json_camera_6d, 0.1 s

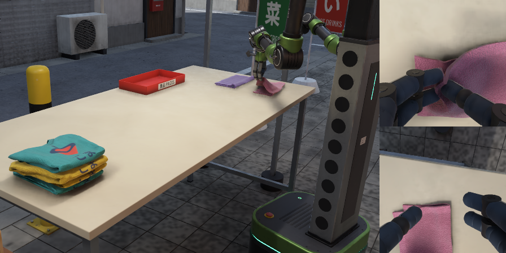R 542 -363 2375, -10 91 40, 94 22 -27, 44, tips 0 -31 146, 12 30 147, -12 30 147. L 359 -250 2216, -4 94 35, 55 -27 79, 0, tips 0 7 142, 12 -9 145, -12 -9 145. Base. Camera 603, 4 -94 -35
{"right": {"position": [0.542, -0.363, 2.375], "rotation": [0.338, -0.348, 0.874, 0.936, 0.223, -0.273], "gripper": 0.044, "thumb": [0.000, -0.031, 0.146], "index": [0.012, 0.030, 0.147], "middle": [-0.012, 0.030, 0.147]}, "left": {"position": [0.359, -0.250, 2.216], "rotation": [-0.836, -0.225, 0.501, 0.548, -0.270, 0.792], "gripper": 0.000, "thumb": [0.000, 0.007, 0.142], "index": [0.012, -0.009, 0.145], "middle": [-0.012, -0.009, 0.145]}, "base": [0.000, 0.000, 0.000]}

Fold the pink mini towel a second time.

{"right": {"position": [0.526, -0.360, 2.377], "rotation": [0.194, -0.376, 0.906, 0.979, 0.134, -0.154], "gripper": 0.043, "thumb": [0.000, -0.030, 0.146], "index": [0.012, 0.029, 0.147], "middle": [-0.012, 0.029, 0.147]}, "left": {"position": [0.358, -0.250, 2.217], "rotation": [-0.836, -0.225, 0.501, 0.548, -0.271, 0.792], "gripper": 0.000, "thumb": [0.000, -0.006, 0.135], "index": [0.012, 0.004, 0.139], "middle": [-0.012, 0.004, 0.140]}, "base": [0.000, 0.000, 0.000]}
